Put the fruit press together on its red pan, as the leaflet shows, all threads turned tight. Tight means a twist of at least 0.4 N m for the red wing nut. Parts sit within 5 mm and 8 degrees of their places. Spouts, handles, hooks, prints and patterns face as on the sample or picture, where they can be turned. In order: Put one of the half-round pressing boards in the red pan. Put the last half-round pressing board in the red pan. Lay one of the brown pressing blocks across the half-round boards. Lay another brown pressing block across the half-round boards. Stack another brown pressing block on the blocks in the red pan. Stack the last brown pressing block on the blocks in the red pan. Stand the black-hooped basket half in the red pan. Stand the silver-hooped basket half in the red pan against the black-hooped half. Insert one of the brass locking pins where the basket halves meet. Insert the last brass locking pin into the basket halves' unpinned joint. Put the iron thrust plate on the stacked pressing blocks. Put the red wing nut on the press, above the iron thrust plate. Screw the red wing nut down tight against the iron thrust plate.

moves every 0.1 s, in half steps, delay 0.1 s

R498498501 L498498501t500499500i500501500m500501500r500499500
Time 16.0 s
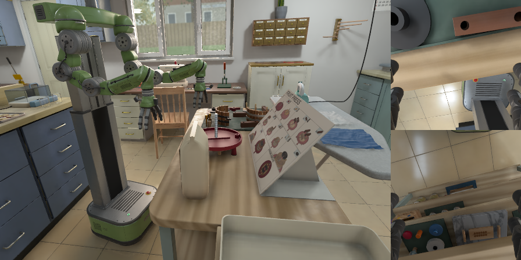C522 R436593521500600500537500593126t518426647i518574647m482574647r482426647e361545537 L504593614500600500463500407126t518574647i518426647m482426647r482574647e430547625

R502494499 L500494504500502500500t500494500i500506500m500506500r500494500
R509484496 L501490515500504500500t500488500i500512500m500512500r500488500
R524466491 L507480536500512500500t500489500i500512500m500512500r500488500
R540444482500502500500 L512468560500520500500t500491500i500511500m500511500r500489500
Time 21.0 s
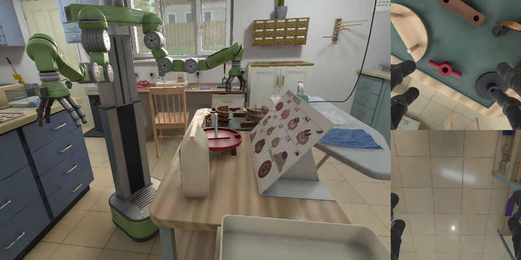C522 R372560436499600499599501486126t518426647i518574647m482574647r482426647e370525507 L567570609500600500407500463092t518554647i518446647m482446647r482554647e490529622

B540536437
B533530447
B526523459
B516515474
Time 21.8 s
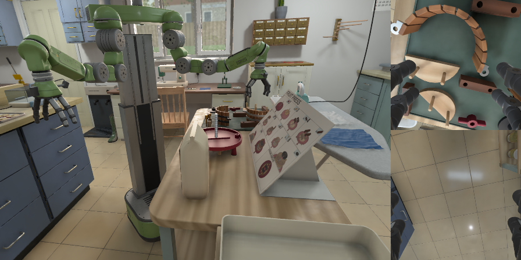C522 R363560442500600500594500466126t518426647i518574647m482574647r482426647e376525513 L589570571500600500401500483092t518554647i518446647m482446647r482554647e519530596

hold
hold
hold
hold
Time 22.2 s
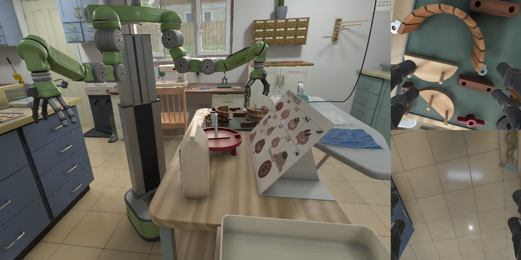C522 R363560442500600500594500466126t518426647i518574647m482574647r482426647e376525513 L589570571500600500401500483092t518554647i518446647m482446647r482554647e519530596

hold
hold
hold
L504506511500502500500
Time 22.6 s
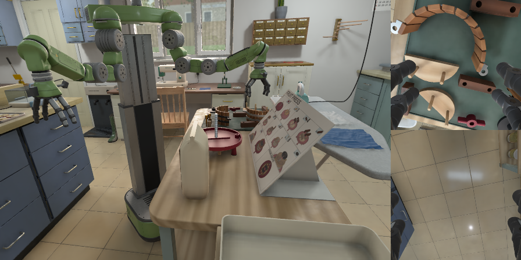C522 R363560442500600500594500466126t518426647i518574647m482574647r482426647e376525513 L589570571500600500401500483092t518554647i518446647m482446647r482554647e519530596

L514516521500506500500e508502506
L526532541500512500500e511506519
L535542558500516500500
L540550569498518499500
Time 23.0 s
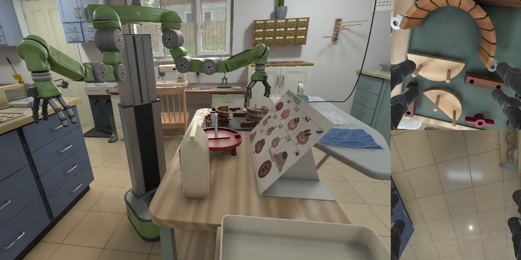C522 R363560442500600500594500466126t518426647i518574647m482574647r482426647e376525513 L593575576500600501401500489092t518554647i518446647m482446647r482554647e521530598

L541548568498518499500
L534542560498516499500
L527530547501512498500
L515520530501508498500
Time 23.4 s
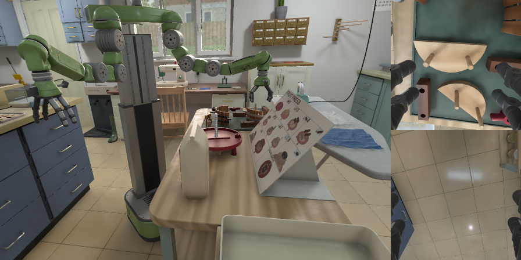C522 R363560442500600500594500466126t518426647i518574647m482574647r482426647e376525513 L601584589499600500400499501092t518554647i518446647m482446647r482554647e526533604

L507510513
L501504506498502499500
hold
hold
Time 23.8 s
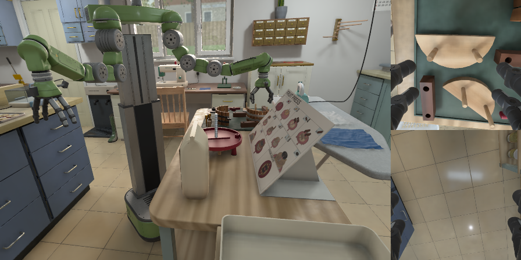C522 R363560442500600500594500466126t518426647i518574647m482574647r482426647e376525513 L603587592500600500400500504092t518554647i518446647m482446647r482554647e527534606

hold
L499506502
L500516503
L500528503
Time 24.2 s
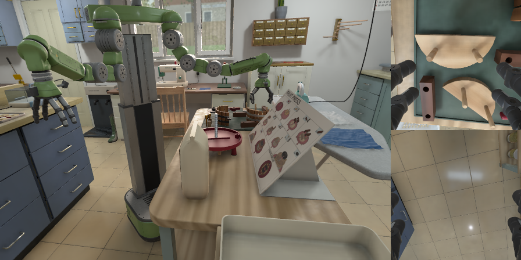C522 R363560442500600500594500466126t518426647i518574647m482574647r482426647e376525513 L603588592500600500400500504092t518554647i518446647m482446647r482554647e527534606

L500534503501500498500
L499534502
L497530500
L497520500
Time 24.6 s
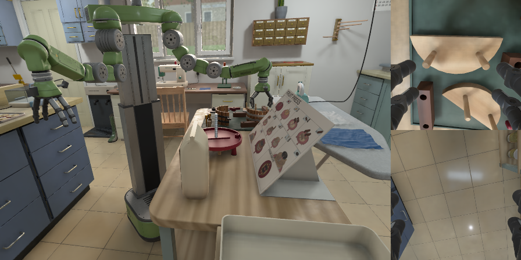C522 R363560442500600500594500466126t518426647i518574647m482574647r482426647e376525513 L603594592500600500400500504092t518554647i518446647m482446647r482554647e527536606

L499510502
L499502502
hold
hold
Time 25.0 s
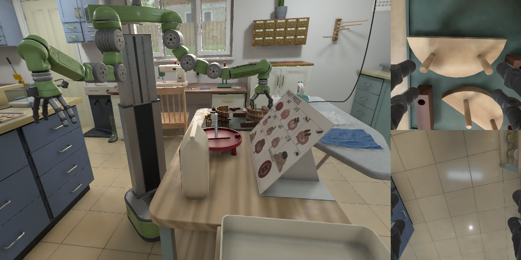C522 R363560442500600500594500466126t518426647i518574647m482574647r482426647e376525513 L603597592500600500400500504092t518554647i518446647m482446647r482554647e527537606

L497500500
L497502500t500496500i500502500m500502500r500498500
Lt500490500i500508500m500508500r500492500
Lt500487500i500512500m500512500r500488500
Lt500491500i500512500m500512500r500488500
